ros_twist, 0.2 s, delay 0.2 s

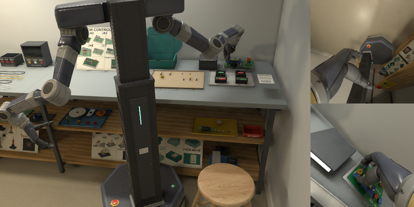R 296 -728 869, 0 0 -100, 96 -29 0, 30, tips 15 25 124, 24 70 125, 6 71 125, -10 40 66, -21 39 59. L 25 425 748, 26 -89 -38, 48 -23 85, 96, tips 15 12 123, 21 -106 124, 4 -106 125, -13 -107 122, -28 -104 102. Base. Camera -1228 220 1545, 83 -24 -50, -30 -95 -6

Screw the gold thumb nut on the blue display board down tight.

right_twist: {linear: {x: 0.000, y: 0.000, z: -0.012}, angular: {x: 0.00, y: 0.00, z: 0.00}}
right_gripper: {position: 0.013}
right_thumb: {thumb_x: -0.004, thumb_y: -0.026, thumb_z: 0.009}
right_index: {index_x: 0.003, index_y: 0.006, index_z: 0.003}
right_middle: {middle_x: 0.000, middle_y: 0.000, middle_z: 0.005}
right_ring: {ring_x: 0.001, ring_y: 0.000, ring_z: 0.005}
right_little: {little_x: 0.000, little_y: 0.000, little_z: 0.000}
left_twist: {linear: {x: 0.000, y: 0.000, z: 0.000}, angular: {x: 0.00, y: 0.00, z: 0.00}}
left_gripper: {position: 0.096}
left_thumb: {thumb_x: 0.000, thumb_y: 0.000, thumb_z: 0.000}
left_index: {index_x: 0.000, index_y: 0.000, index_z: 0.000}
left_middle: {middle_x: 0.000, middle_y: 0.000, middle_z: 0.000}
left_ring: {ring_x: 0.000, ring_y: 0.000, ring_z: 0.000}
left_little: {little_x: 0.000, little_y: 0.000, little_z: 0.000}
cmd_vel: {linear: {x: 0.000, y: 0.000}, angular: {z: 0.00}}
